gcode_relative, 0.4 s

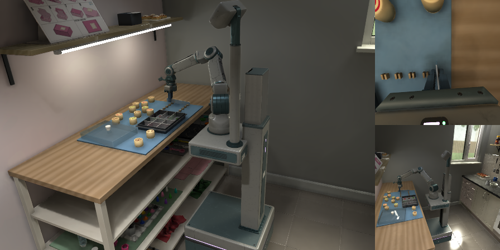R 569 -283 40, 9 1 -100, 5 -100 -1, 10. Base. Camera -559 1552 781, 44 -80 -40, -89 -46 -6

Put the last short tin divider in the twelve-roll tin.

G91 G1 X-54.4 Y-2.5 Z-1.6
